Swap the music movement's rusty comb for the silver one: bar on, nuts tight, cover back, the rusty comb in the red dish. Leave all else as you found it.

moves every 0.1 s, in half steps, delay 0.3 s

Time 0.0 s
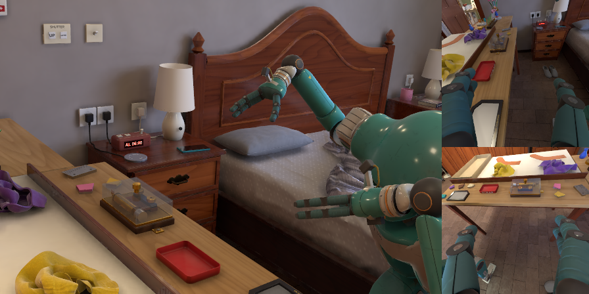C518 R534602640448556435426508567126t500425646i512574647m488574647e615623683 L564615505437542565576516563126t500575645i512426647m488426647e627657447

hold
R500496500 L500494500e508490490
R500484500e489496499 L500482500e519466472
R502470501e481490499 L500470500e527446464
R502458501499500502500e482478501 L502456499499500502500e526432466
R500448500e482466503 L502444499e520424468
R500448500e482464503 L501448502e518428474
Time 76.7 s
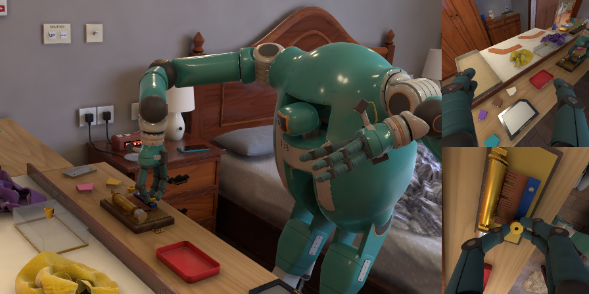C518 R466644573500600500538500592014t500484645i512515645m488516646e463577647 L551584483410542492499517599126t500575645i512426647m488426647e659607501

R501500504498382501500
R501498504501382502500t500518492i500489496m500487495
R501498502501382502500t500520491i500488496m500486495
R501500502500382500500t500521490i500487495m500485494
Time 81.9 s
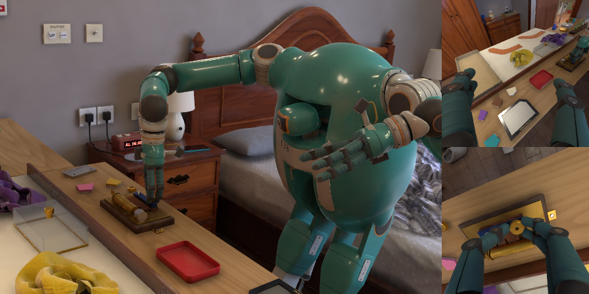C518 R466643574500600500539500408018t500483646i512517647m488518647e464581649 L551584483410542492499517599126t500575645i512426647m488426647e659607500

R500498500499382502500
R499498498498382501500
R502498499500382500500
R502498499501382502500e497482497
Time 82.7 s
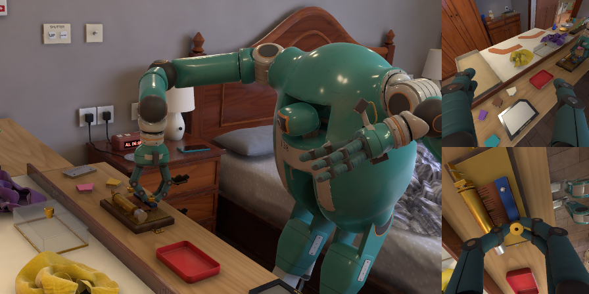C518 R466643573500600500588500548014t500484645i512515646m488515646e463577648 L551584483410542492499517599126t500575645i512426647m488426647e659607500

R502498501500382500500
R502498501499382502500
R502498501499382502500
R501498502500382500500
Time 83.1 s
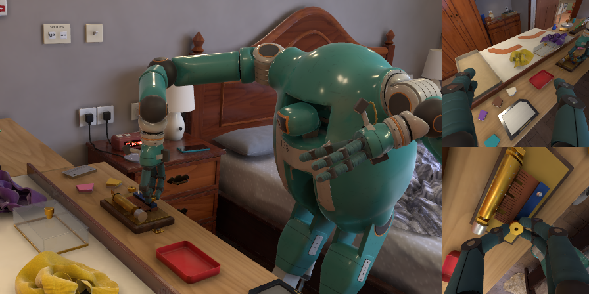C518 R466643573500600500517500599014t500483645i512515646m488515646e463575647 L551584483410542492499517599126t500575645i512426647m488426647e659607500

R501498504500382500500
R501498504501382502500
R501498504501382502500e498486501
R501498504501382502500
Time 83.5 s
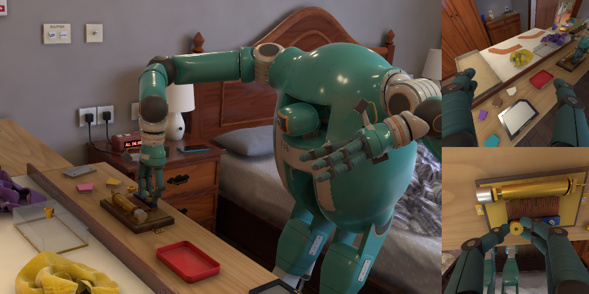C518 R466643573501600500433500575014t500483645i512515646m488515646e463574647 L551584483410542492499517599126t500575645i512426647m488426647e659607500

R499498502498382501500
R499498502500382500500
R499498502501382502500
R499498502499382502500
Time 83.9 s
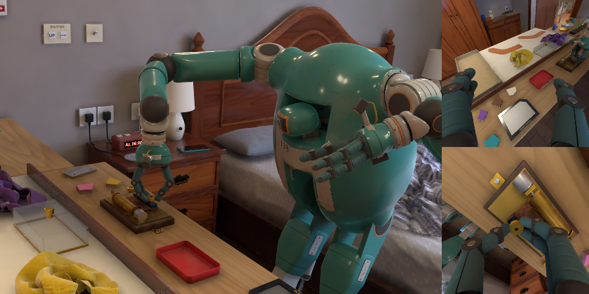C518 R467643573500600500400500495014t500484645i512515646m488515646e462572647 L551584483410542492499517599126t500575645i512426647m488426647e659607500

R499498502499382502500t500511496i500492498m500493498
R498498501501382502500t500500501i500499500m500499500
R498500501500408500500t500498500i500501500m500501500
R498500501500456500500t500497499i500502499m500502499
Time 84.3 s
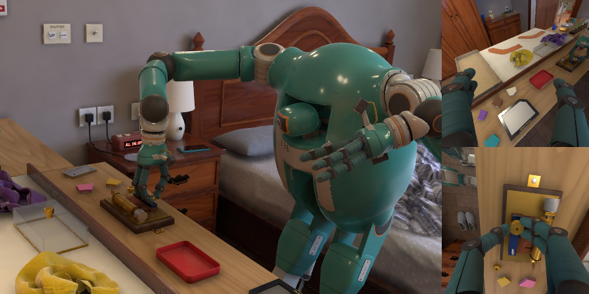C518 R467643574500600500442500419014t500484645i512515646m488515646e462571648 L551584483410542492499517599126t500575645i512426647m488426647e659607500

Rt500497499i500503499m500504499
Rt500495500i500506500m500506500
R502500499500500500500i500506500m500506501
Ri500504500m500504501
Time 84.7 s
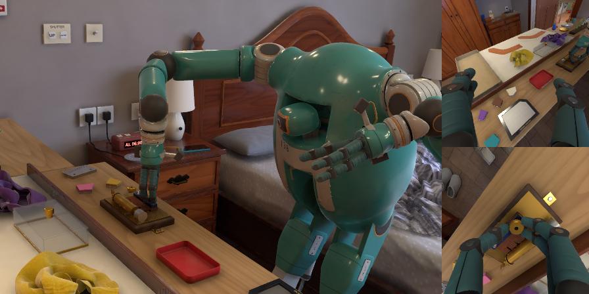C518 R466643574500600500491500400020t500481645i512518647m488517646e462570648 L551584483410542492499517599126t500575645i512426647m488426647e659607500

R500500500500526500500e499494498
R500498500499574498500
R502496499499606498500
R502496499501616498500
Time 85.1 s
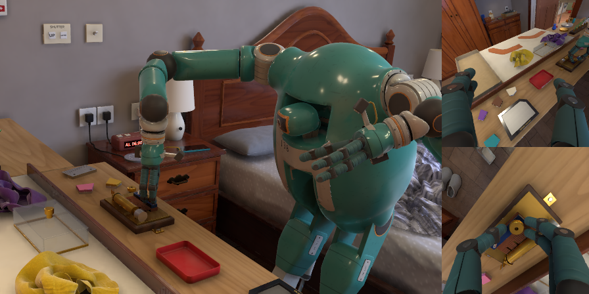C518 R466643574500600500488500401029t500476645i512523647m488523647e462570647 L551584483410542492499517599126t500575645i512426647m488426647e659607500

R502496499502618499500
R500498500500618500500
R499500498499618498500
R499500498499618498500
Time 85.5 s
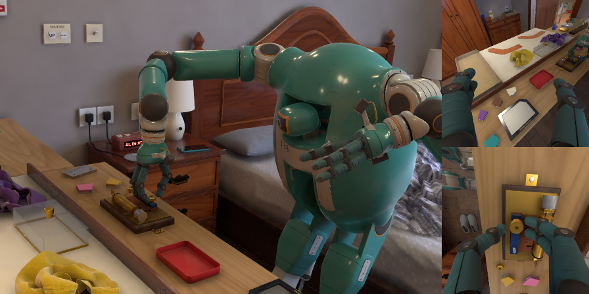C518 R466642574500600500421500438030t500476645i512523646m488523647e462571647 L551584483410542492499517599126t500575645i512426647m488426647e659607500

R499500498500618500500e501500498
R499500498500618500500
R499500498499618498500
R500502500501618498500
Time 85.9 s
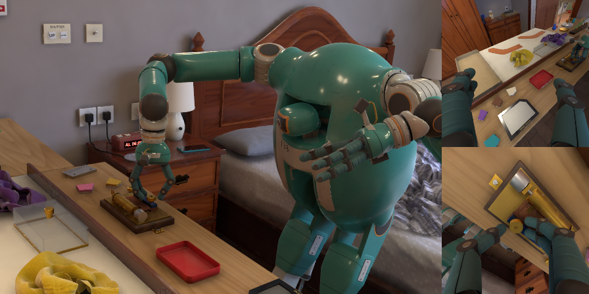C518 R467642574500600500403500523030t500476645i512523646m488523647e462572648 L551584483410542492499517599126t500575645i512426647m488426647e659607500

R498500501499618498500
R498500501500618500500
R498500501502616499500
R500500500501616498500
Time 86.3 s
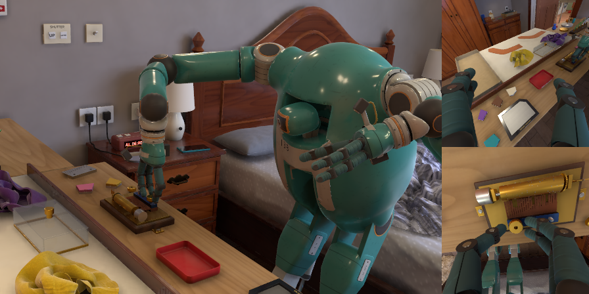C518 R466642573500600500457500590030t500476645i512523646m488523647e463573647 L551584483410542492499517599126t500575645i512426647m488426647e659607501

R500500500499618498500e501502502
R498500501500618500500
R498500501500618500500
R500504500499618498500
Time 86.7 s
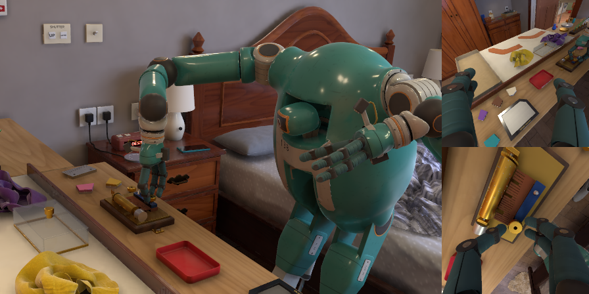C518 R466643573501600500543500590030t500476645i512523646m488523647e463575648 L551584483410542492499517599126t500575645i512426647m488426647e659607501

R501504502499618498500t500505500i500495500m500495500
R499504502501616498500
R500502500502590499500m500495500
R500502500500544500500t500505500i500495500m500495500
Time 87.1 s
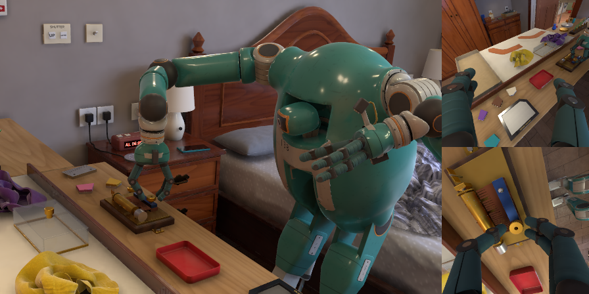C518 R466643573500600500597500523030t500476645i512523646m488523647e463577648 L551584483410542492499517599126t500575645i512426647m488426647e659607501

Rt500505500i500495500m500495500
Rt500499500m500495500
R501500502500500500500t500503499i500498499m500497499
Rt500512495i500492497m500491496
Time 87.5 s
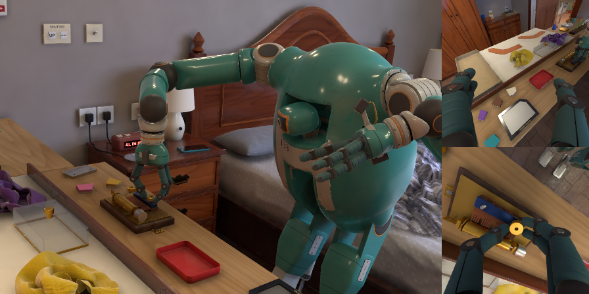C518 R466643574500600500596500471019t500482646i512518647m488518647e464579648 L551584483410542492499517599126t500575645i512426647m488426647e659607501

Rt500521491i500487495m500486494
R500500500500474500500t500516493i500490496m500488495
R500500500500426500500t500515494
R501500498501392502500t500515494i500490496m500487495
R502500499501384502500t500517493i500489496e496484495
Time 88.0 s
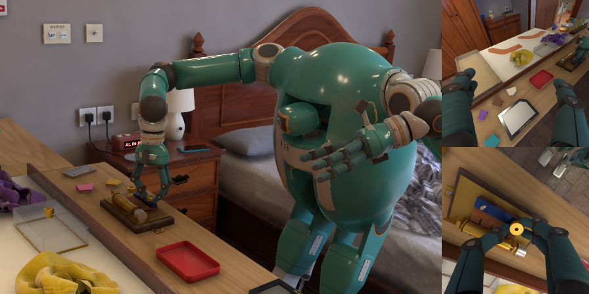C518 R466643574500600500596500473015t500484645i512516646m488516647e464579649 L551584483410542492499517599126t500575645i512426647m488426647e659607501

R502500499501382502500t500519492i500487495m500485494
R502500499501382502500t500521490i500486494m500484493
R502500499500382500500
R502500501500382500500m500484494
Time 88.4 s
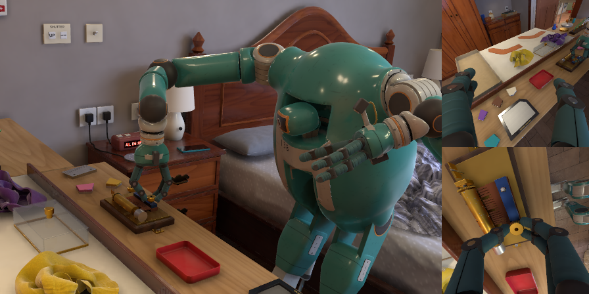C518 R466643573500600500587500549015t500483645i512515646m488516646e463577648 L551584483410542492499517599126t500575645i512426647m488426647e659607501

R502498501498382501500i500486495
R502500501499382502500
R502500501501382502500
R502498501501382502500
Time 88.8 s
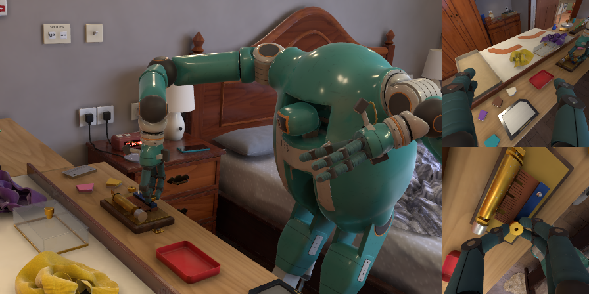C518 R466643573500600500516500599015t500483645i512515646m488515646e463575647 L551584483410542492499517599126t500575645i512426647m488426647e659607500

R501500504501382502500
R501500504500382500500
R501500502500382500500e498486501
R499500502501382502500
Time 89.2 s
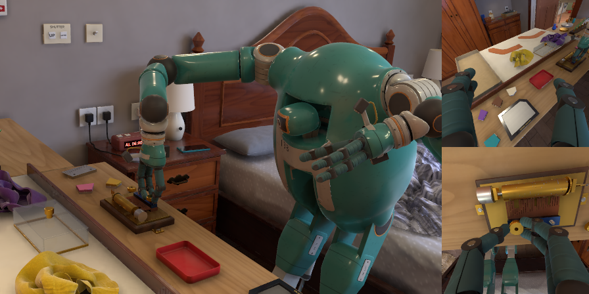C518 R466643573500600500433500575015t500483645i512515646m488515646e463574647 L551584483410542492499517599126t500575645i512426647m488426647e659607500

R499500502499382502500
R499498502498382501500
R499498502500382500500
R499496502501382502500
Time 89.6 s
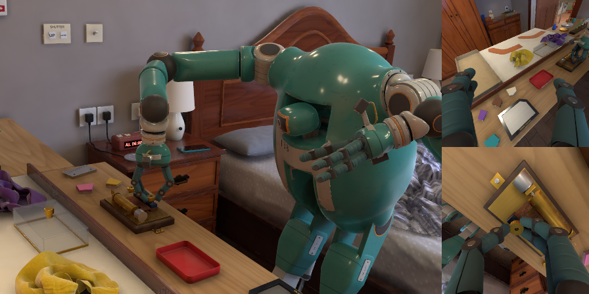C518 R467643573500600500400500494015t500484645i512515646m488516646e462571647 L551584483410542492499517599126t500575645i512426647m488426647e659607500

R498496501501384502500
R498496501501382502500
R500498500500408500500
R500498500500456500500
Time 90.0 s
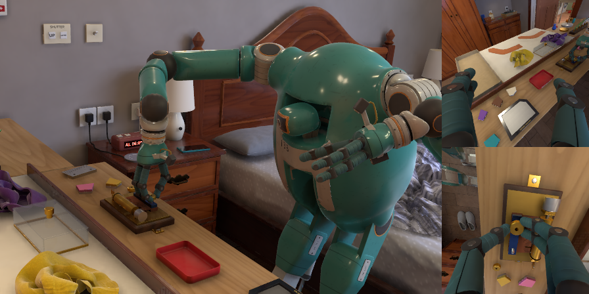C518 R466643574500600500442500419015t500484645i512515646m488516647e462570648 L551584483410542492499517599126t500575645i512426647m488426647e659607500

hold
hold
hold
R499488498
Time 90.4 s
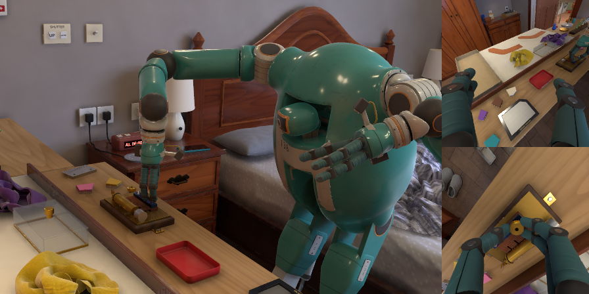C518 R466642574500600500491500400015t500484645i512515646m488516647e462570647 L551584483410542492499517599126t500575645i512426647m488426647e659607500

R505476496500506500500
R523468485500526500500
R546466471500546500500e500484471
R568476454499562498500e503490449
R585492446499574498500
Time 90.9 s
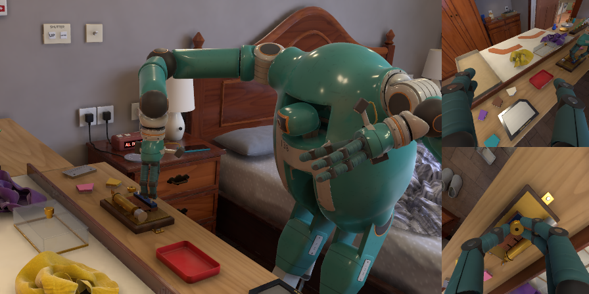C518 R467640574500600500489500401015t500484645i512515646m488516647e462568647 L551584483410542492499517599126t500575645i512426647m488426647e659607500

R585510446501578498500
R574524451499576498500
R551540466500568500500
R528550482500556500500
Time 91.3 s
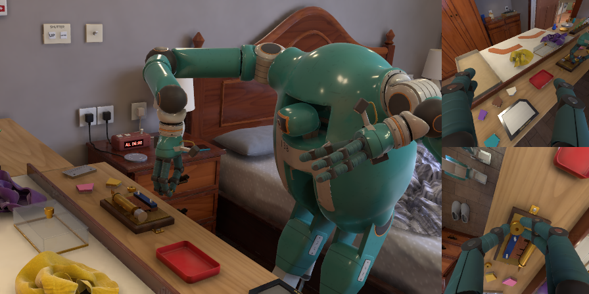C518 R481635565500600500447500415015t500484645i512515646m488516647e463567637 L551584483410542492499517599126t500575645i512426647m488426647e659608500

R514552490499544498500
R507548496499534498500
R503540497500524500500
R504536499500516500500
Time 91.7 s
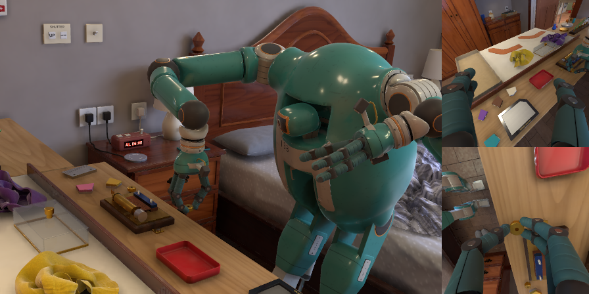C518 R492643557500600500413500451015t500484645i512515646m488516647e466574626 L551584483410542492499517599126t500575645i512426647m488426647e659607500

R502528499500510500500
R500520500
R500510500
hold
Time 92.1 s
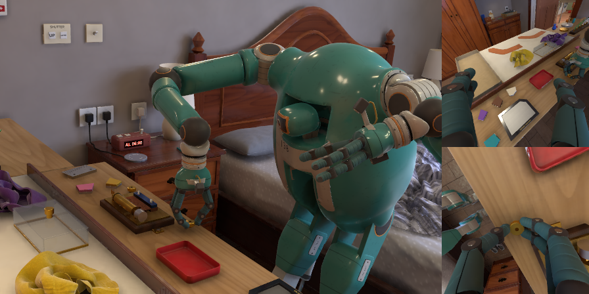C518 R494652556500600500405500470015t500484645i512515646m488516647e468580625 L551584483410542492499517599126t500575645i512426647m488426647e659607500

hold
Rt500510496i500492497m500491497
Rt500499500i500499500m500499500
Rt500498500i500501500m500501500
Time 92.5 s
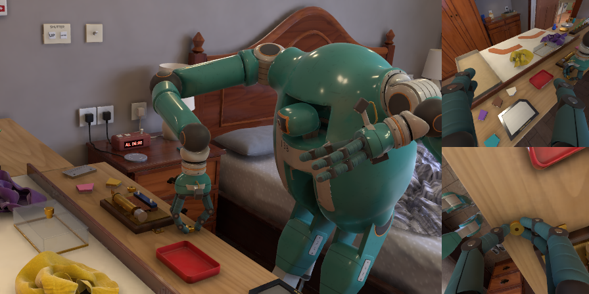C518 R494655556500600500404500471015t500484645i512515646m488516647e468581625 L551584483410542492499517599126t500575645i512426647m488426647e659607500

Rt500498500i500503500m500503500
Rt500497500i500504500m500504500
Rt500495500i500507500m500507500
Rt500494500m500508500
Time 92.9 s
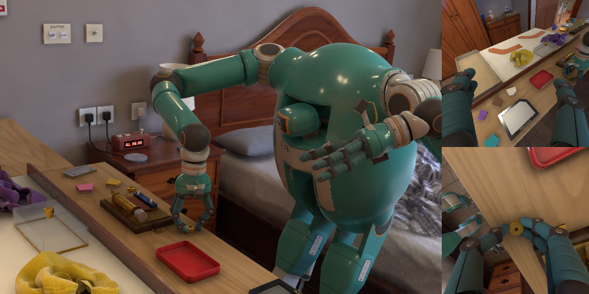C518 R494655556500600500404500471018t500481645i512516646m488517647e468581625 L551584483410542492499517599126t500575645i512426647m488426647e659608500

Rt500496500m500507500
Rm500506500
hold
R500494500
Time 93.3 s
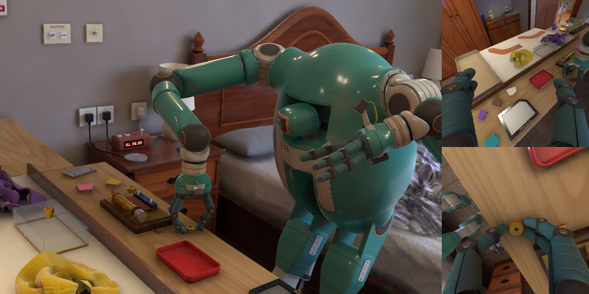C518 R494655556500600500404500471030t500476645i512523646m488523646e468581625 L551584483410542492499517599126t500575645i512426647m488426647e659608500

R500482500m500501500
R498462501500508500500t500491500i500510500m500507500
R493442504500524500500t500482500i500518500m500515500
R481430515500544500500t500475500i500525500m500522500
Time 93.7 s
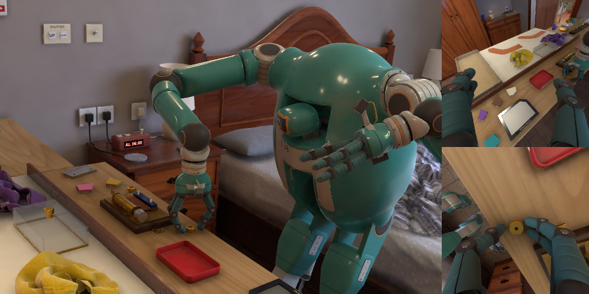C518 R494654556500600500404500471033t500475645i512524646m488527646e468581625 L551584483410542492499517599126t500575645i512426647m488426647e659608500

R466430528500562500500t500472500i500528500m500526500
R447444541500572500500t500477500i500524500m500523500
R428468557501576498500
R420488565501578498500
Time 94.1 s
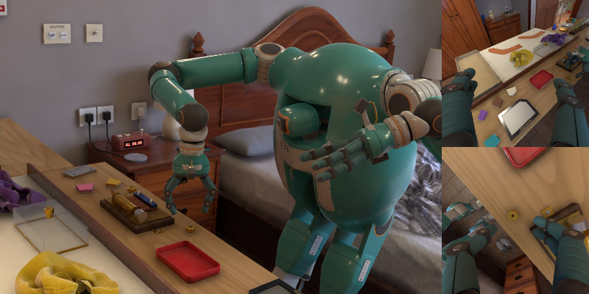C518 R492643558500600500401500489061t500460646i512538647m488539647e466575628 L551584483410542492499517599126t500575645i512426647m488426647e659607500

R418498566500574500500
R427506559500566500500
R437514550500560500500
R454522535502548499500
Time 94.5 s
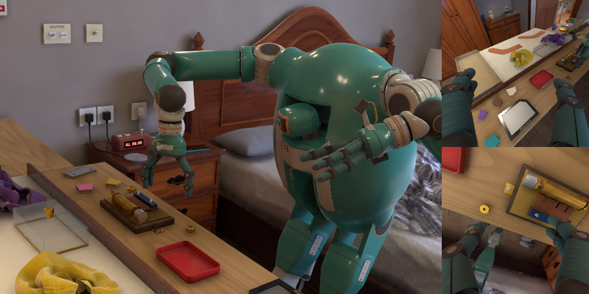C518 R475635571500600500414500551107t500438646i512562647m488562647e462570643 L551584483410542492499517599126t500575645i512426647m488426647e659608500

R474524519502532499500
R489520507501518502500
hold
R502502499500500500500
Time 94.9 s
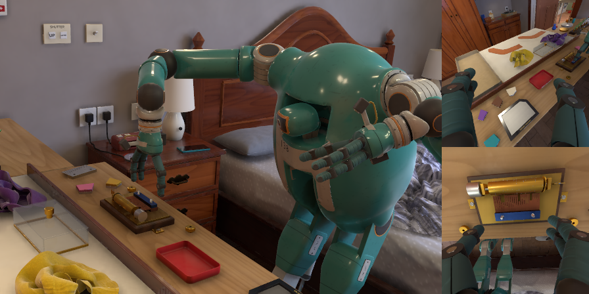C518 R463638581501600500442500582107t500437646i512562647m488562647e462570655 L551584483410542492499517599126t500575645i512426647m488426647e659608500

hold
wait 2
R500514500
R500530500
R500536500
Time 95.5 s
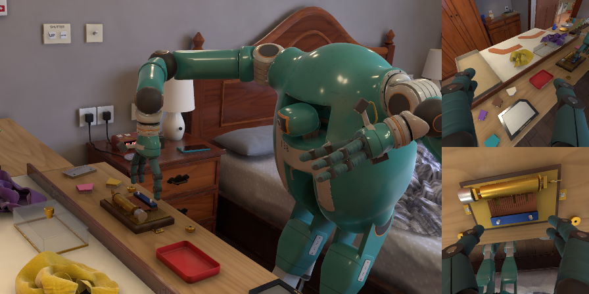C518 R462640581500600500446500584107t500437646i512562647m488562647e462571655 L551584483410542492499517599126t500575645i512426647m488426647e659607500

R500530500
R500518500
hold
hold
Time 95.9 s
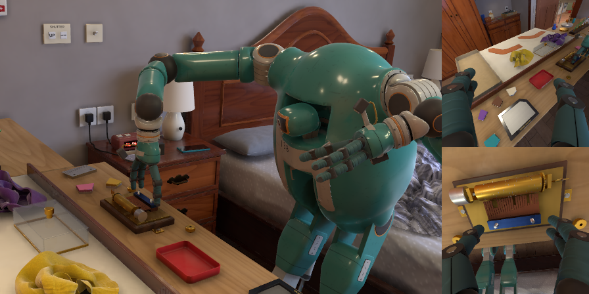C518 R462645581500600500446500584107t500437646i512562647m488562647e463574655 L551584483410542492499517599126t500575645i512426647m488426647e659608500

Rt500506500i500497500m500497500
Rt500513500i500489500m500489500
Ri500489500m500489500
Rt500504500i500495500m500495500
Rt500499500i500502500m500503500
